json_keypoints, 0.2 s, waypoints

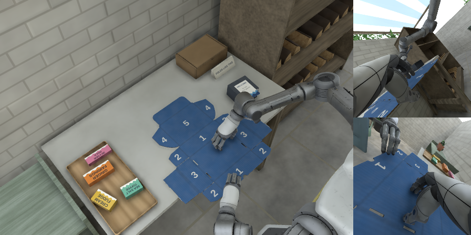R 588 -55 818, 1 0 -100, 5 100 1, 69, tips 11 7 134, 25 92 135, 7 93 135, -11 94 131. L 413 74 813, 41 -59 -69, -39 57 -72, 48, tips 13 -19 134, 25 -83 135, 6 -83 135, -11 -83 131. Base. Camera 81 634 2173, 46 -37 -81, -67 -74 -4
{"right": {"points": [586.7, -55.7, 938.0, 585.8, -99.5, 817.8, 590.2, -10.7, 818.3], "thumb": [11.5, 7.2, 133.9], "index": [25.1, 91.9, 135.2], "middle": [6.7, 92.7, 134.8], "ring": [-11.2, 94.4, 131.3]}, "left": {"points": [363.5, 145.5, 895.9, 399.8, 93.6, 788.5, 426.3, 54.8, 837.6], "thumb": [13.4, -18.7, 133.8], "index": [24.6, -82.9, 135.1], "middle": [6.1, -83.0, 134.9], "ring": [-11.2, -83.3, 131.3]}, "base": [0.0, 0.0, 0.000]}

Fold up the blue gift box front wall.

{"right": {"points": [587.4, -56.0, 923.3, 585.6, -101.7, 803.5, 590.3, -11.6, 803.1], "thumb": [12.1, 7.9, 134.2], "index": [24.7, 94.0, 135.5], "middle": [6.7, 94.7, 135.8], "ring": [-11.3, 94.8, 131.3]}, "left": {"points": [380.7, 142.9, 909.2, 415.9, 92.9, 800.5, 443.7, 53.7, 848.9], "thumb": [13.0, -18.7, 133.8], "middle": [6.2, -82.9, 134.9], "ring": [-11.6, -83.4, 131.3]}, "base": [0.0, 0.1, 0.000]}
